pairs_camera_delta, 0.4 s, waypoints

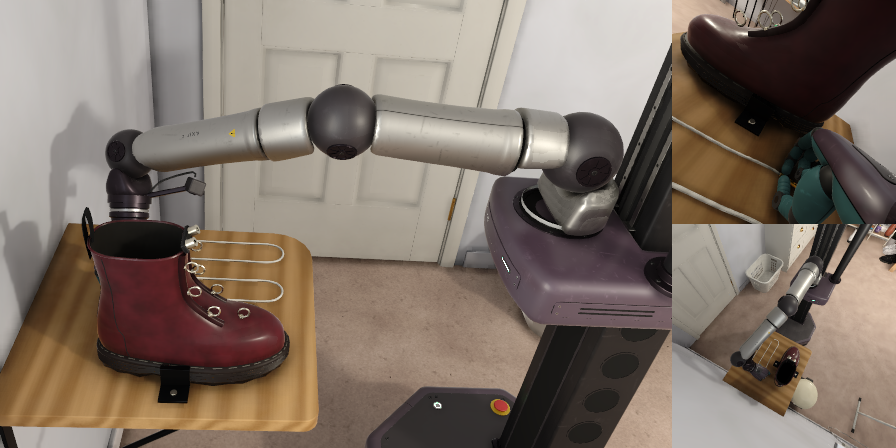R -310 125 1058, -4 80 59, 0 59 -80, 0, tips 18 37 105, 19 53 106, 6 43 69, -10 40 61, -21 39 55. Base. Camera 748, 11 -80 -59

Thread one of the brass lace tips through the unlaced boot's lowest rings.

position x=+2 y=-7 z=-3 rotation rx=+0.2 ry=+0.1 rz=+0.0 grip=+1 thumb thumb_x=+1 thumb_y=+3 thumb_z=+0 index index_x=+1 index_y=-3 index_z=+0 middle middle_x=+0 middle_y=+1 middle_z=-4 ring ring_x=+0 ring_y=+1 ring_z=-3 little little_x=+0 little_y=+1 little_z=-3 | base forward=+0 left=+1 turn_left=+0.0
